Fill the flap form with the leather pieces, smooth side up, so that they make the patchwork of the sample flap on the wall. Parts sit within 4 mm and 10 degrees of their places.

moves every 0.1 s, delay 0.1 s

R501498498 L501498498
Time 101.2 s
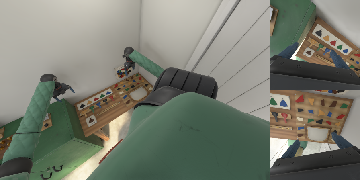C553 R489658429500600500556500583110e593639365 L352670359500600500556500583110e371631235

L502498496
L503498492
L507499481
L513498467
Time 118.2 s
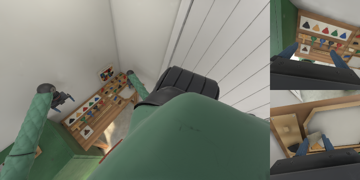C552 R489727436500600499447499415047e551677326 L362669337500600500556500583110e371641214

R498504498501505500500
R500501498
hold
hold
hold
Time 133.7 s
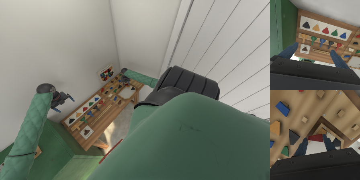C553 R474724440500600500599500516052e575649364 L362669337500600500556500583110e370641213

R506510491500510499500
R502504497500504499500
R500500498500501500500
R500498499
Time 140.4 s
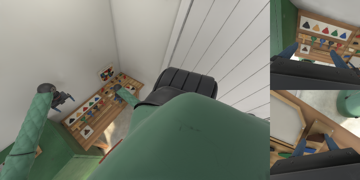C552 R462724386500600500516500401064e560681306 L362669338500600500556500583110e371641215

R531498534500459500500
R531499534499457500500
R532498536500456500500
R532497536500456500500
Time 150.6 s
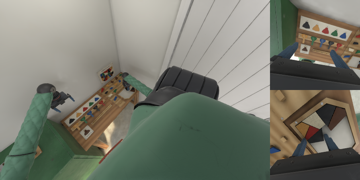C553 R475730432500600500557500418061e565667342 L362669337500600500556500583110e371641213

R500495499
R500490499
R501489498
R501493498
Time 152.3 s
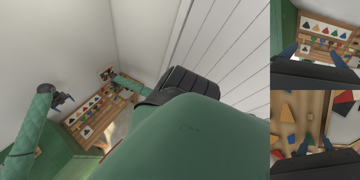C553 R445725422500600500596500472047e554663354 L362669337500600500556500583110e371641213

R483498493500489500500
R492499496500494501500
hold
hold
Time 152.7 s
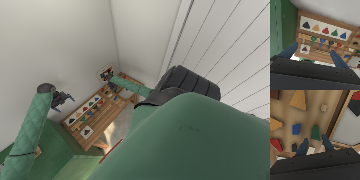C553 R438725420500600500599500487047e549662357 L362669337500600500556500583110e371641213

R500498499
hold
R500499499
R500504499
R500509499
R501508498
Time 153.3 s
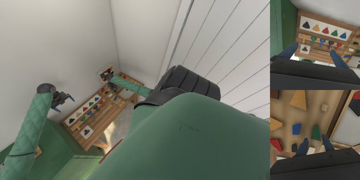C553 R438726420500600500599500487047e548662357 L362669337500600500556500583110e371641213

R501504498
hold
hold
hold
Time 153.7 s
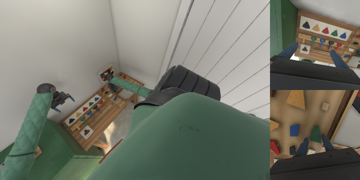C553 R438729419500600500599500487047e548663356 L362669337500600500556500583110e371641213

R500498499500500500487
hold
hold
hold
R501496499
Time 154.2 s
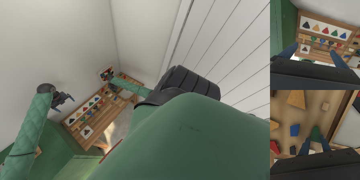C553 R438729420500600500599500487035e548663356 L362669337500600500556500583110e371641213

R501491499
R502488499500501500500
R505487499
R515489499500503500500
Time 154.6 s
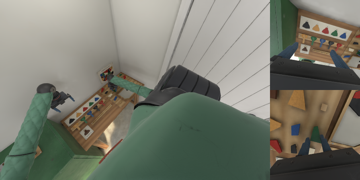C553 R439726420500600500599500486035e549662356 L362669337500600500556500583110e371641213

R529493500500507500500
R543497501500510500500e529498495
R553498501500512500500e536496493
R556498502500513500500
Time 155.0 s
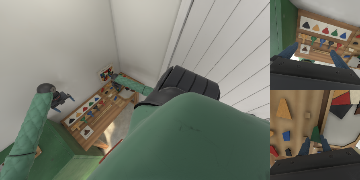C553 R453724420500600500597500475035e559662355 L362669337500600500556500583110e371641213

R556499501500513500500
R550502501500511499500
R539507501500509499500
R526510500500506500500
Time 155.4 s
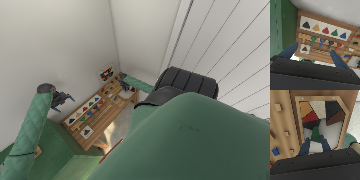C552 R474725422500600500591500458035e576660349 L361669337500600500556500583110e370641213

R514509499500503500500
R506505499
hold
hold
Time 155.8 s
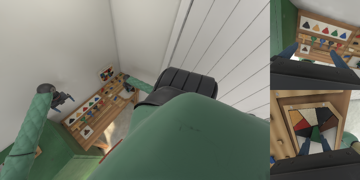C553 R480729422500600499589500455035e581660345 L361669337500600500556500583110e371641213

R501498499
hold
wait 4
R500499498
R499500498
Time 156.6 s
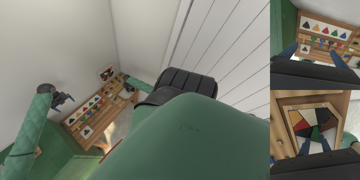C553 R480729422500600499589500455035e581660345 L361669337500600500556500583110e371641213

R499501498
R500501499
R501500500
R501499501501500500500
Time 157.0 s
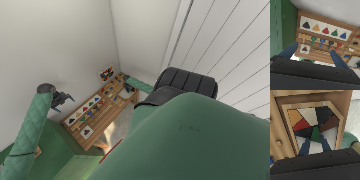C553 R480730422500600499589500455035e580660345 L361669337500600500556500583110e371641213

R501498501
hold
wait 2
R500498499500500500504
hold
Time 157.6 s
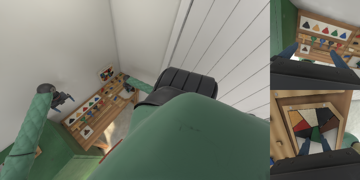C553 R480730422500600500589500455035e580660345 L361669337500600500556500583110e371641213

hold
hold
R501495499
R501490499
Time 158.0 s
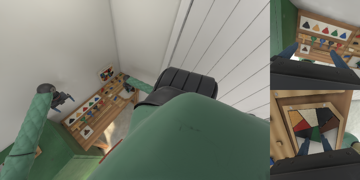C553 R480730422500600500589500455039e580660345 L361669337500600500556500583110e371641213

R500489498
R500493498
hold
hold
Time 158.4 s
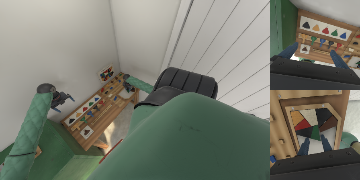C553 R480727422500600500589500455039e581660346 L361669337500600500556500583110e371641213

R498496497500503500526
R495493495500507500500
R488492490500515500500
R480493485500524500500
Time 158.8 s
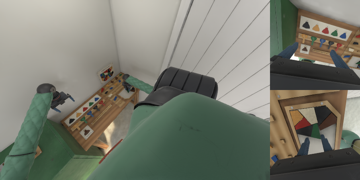C553 R478726421500600500585500448049e580661345 L361669337500600500556500583110e371641213

R473495479500533500500
R468497476500540500500e454528471
R467498475500542499500e451526468
R466498475501543499500e447525465
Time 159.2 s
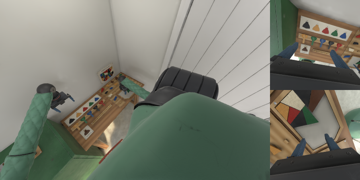C552 R466724413500600499548500412065e567671334 L361669337500600500556500583110e371641214

R467499475501542500500e446521463
R467499475500542500500e444518462
R468498475500541500500e443514463
R470498477501539500500e444511463
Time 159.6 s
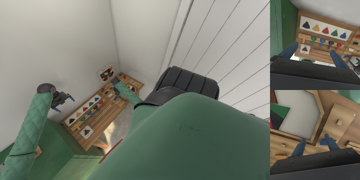C552 R452725402500600499487499401065e546680317 L362669337500600500556500583110e371641214

R476499482501531499500e443507461
R481499485500524499500e440503461
R489500490500514500500e454499472
R495500495501507500500e472498485
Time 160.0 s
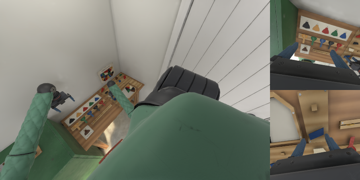C552 R443725396500600499447499415065e523684299 L362669337500600500556500583110e371641214

Re485499496
hold
hold
R500498499500500500500
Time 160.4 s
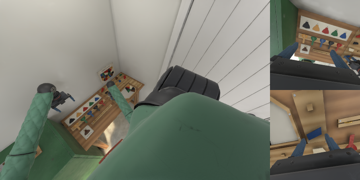C552 R442725395500600500444500417065e517684293 L362669337500600500556500583110e372641215

R500499499
R500504499e487498498
R500510499e480497492
R500509498e479497492
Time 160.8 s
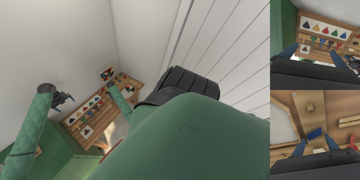C552 R442727395500600500444500417065e515684292 L362669337500600500556500583110e371641214

R501504499e484498496
R501500500e490498500
Re494498503
hold
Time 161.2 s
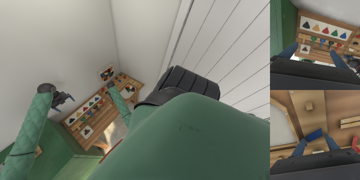C552 R442729395500600500444500417065e510683288 L362669338500600500556500583110e372641215

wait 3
R501499499500500500494
R501499499500499500487
hold
R501498499
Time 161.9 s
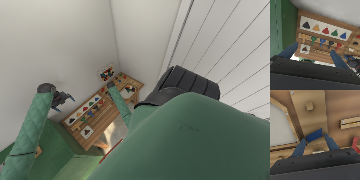C552 R443729395500600500444500417054e510683288 L362669338500600500556500583110e372641215

hold
hold
R500494499
R501489499
R503487500500498500500
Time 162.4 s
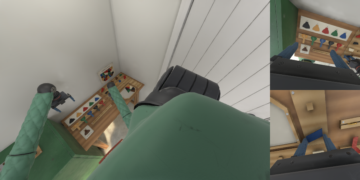C552 R443728395500600500444500417054e510683288 L362669337500600500556500583110e372641214

R506488502500494500500
R515492506500486500500
R525495510500476500500
R535498514500468500500e547503531
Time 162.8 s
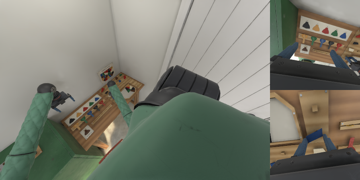C552 R446724397500600500454500411054e514683291 L362669338500600500556500583110e372641215

R540499517500463500500e557500537
R542499517500461501500e558496537
R543498518499459501500e560492538
R542499517499460500500e558489538
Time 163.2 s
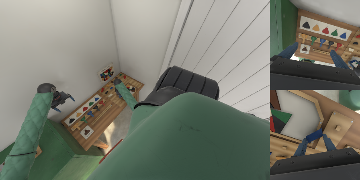C552 R461724404500600500505500400054e538684303 L362669337500600500556500583110e371641214

R542498517500460500500e557485537
R539498515500461500500e553482534
R537499515500464500500e549479533
R531504512500470500500
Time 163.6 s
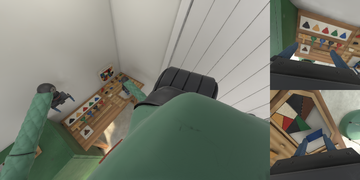C552 R479724411500600500561500420054e564677317 L362669337500600500556500583110e371641214

R524509509500477501500
R515510505499486501500
R506506502500494500500
R502502500
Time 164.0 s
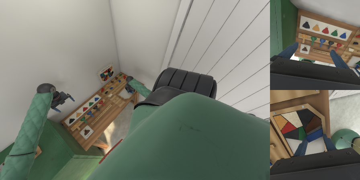C552 R489728415500600500584500446054e577671325 L361669337500600500556500583110e370641214

hold
R501498498500500500500
hold
hold
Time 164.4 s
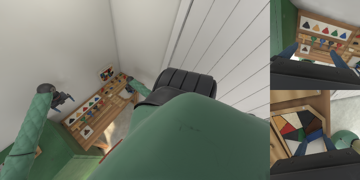C552 R489729416500600500585500448054e578671325 L361669337500600500556500583110e371641214

R500499499
hold
R499499499
hold
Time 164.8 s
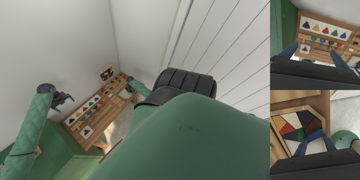C552 R489729416500600500585500448054e578671325 L361669337500600500556500583110e371641214

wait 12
R501498499
R501499499
R501501498
R501501498
R502500499
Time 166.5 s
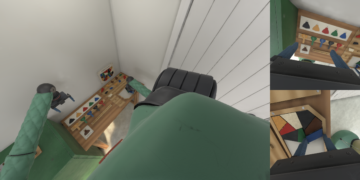C552 R489730416500600500585500448054e578671325 L361669337500600500556500583110e371641214

R502499500
hold
hold
hold
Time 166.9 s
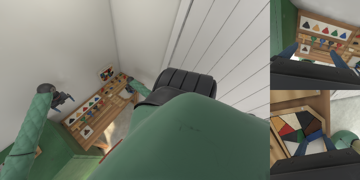C552 R490730416500600500585500448054e578671325 L361669337500600500556500583110e371641214

R500498499500500500504
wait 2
R501498499
R501495499
R500489499
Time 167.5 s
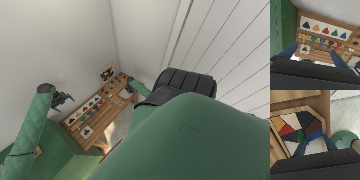C552 R490730416500600500585500448058e578671325 L361669337500600500556500583110e371641214

R500488499
hold
hold
hold
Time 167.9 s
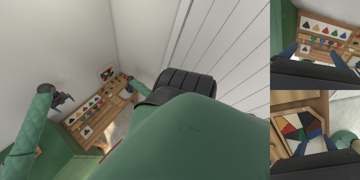C552 R490727416500600500585500448058e578670325 L361669337500600500556500583110e371641214

R497496499500497500520
R490494499500494500500
R475492501500486500500
R460493503500478500500
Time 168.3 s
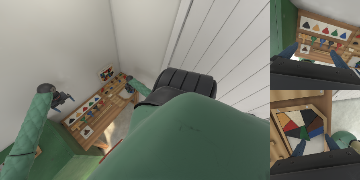C552 R487726416500600500589500453076e578670327 L361669337500600500556500583110e370641214

R447494504500470500500
R437497504500465501500
R434497505500463501500
R434497504500462500500
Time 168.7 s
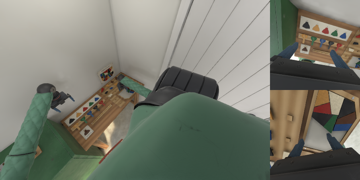C552 R463725418500600500600500498078e567667341 L361669337500600500556500583110e371641214

R433497504500462501500
R434497504500462501500
R432496504500461501500
R433497504500462501500
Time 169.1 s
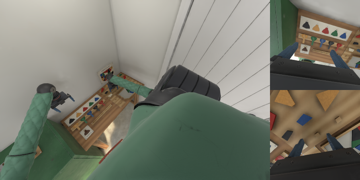C553 R434725420501600500584500554078e548662357 L362669337500600500556500583110e371641213

R436497504500464501500
R439497504500466501500
R450498502501472501500
R463498501501478500500
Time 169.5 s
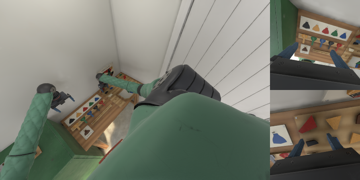C553 R407725422500600499546500589078e524655367 L362669337500600500556500583110e372641213

R479498500500487500500
R490498500500494501500
R498499499
hold
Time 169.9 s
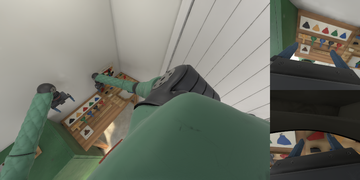C553 R399725423500600500530500595078e514652369 L363669337500600500556500583110e372641213

hold
hold
R500504499
R500510499
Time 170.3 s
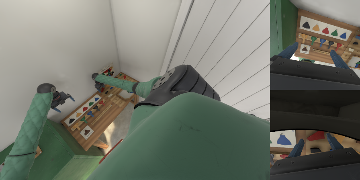C553 R399725423500600500530500595078e513652369 L362669337500600500556500583110e372641213

R501509498
R501504498
R501500499
hold
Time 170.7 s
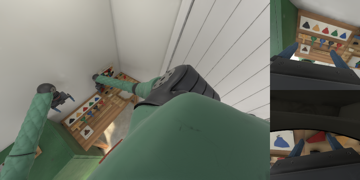C553 R399729423500600500530500595078e513652368 L363669337500600500556500583110e372641213

hold
R500498499500500500486
hold
hold
hold
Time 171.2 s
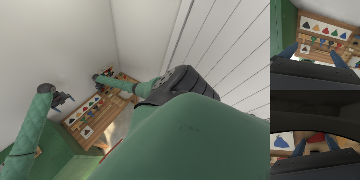C553 R399729423500600500530500595066e512652368 L362669337500600500556500583110e372641213

R501497498
R501493498
R501489499
R503487499500501500500
R509488499500502500500
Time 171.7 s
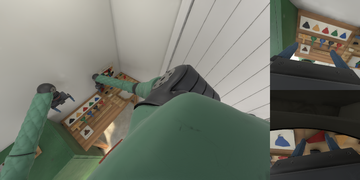C553 R399727423500600500530500595066e513652368 L363669337500600500556500583110e372641213

R522491499500506500500
R535495499500510500500
R547497499500514500500
R555498500500516500500
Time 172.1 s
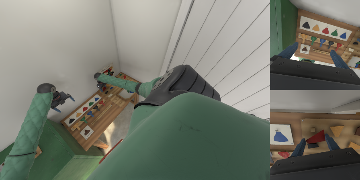C553 R408724423500600500538500592066e523653368 L363669337500600500556500583110e372641213

R558499500500517500500
R558499499500517500500
R559499499500517499500
R559499499500517499500
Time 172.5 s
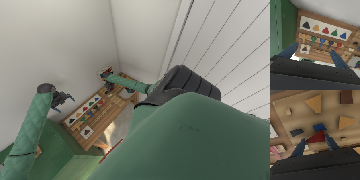C553 R431724423499600500560500580066e544656366 L362669337500600500556500583110e371641213

R556498500500517500500
R553499500500516500500
R543504499500512500500
R533510499500509499500
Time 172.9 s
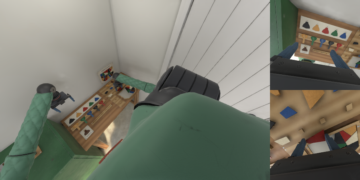C553 R455724424499600500578500563066e565656361 L362669337500600500556500583110e371641213

R520510499500506499500
R509507499500503500500
R503503499
hold
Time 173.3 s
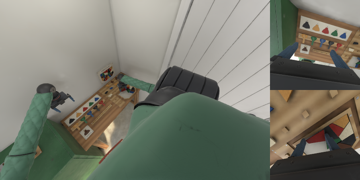C553 R465728424500600500584500555066e572656357 L361669337500600500556500583110e370641213

hold
hold
hold
hold
R500501499
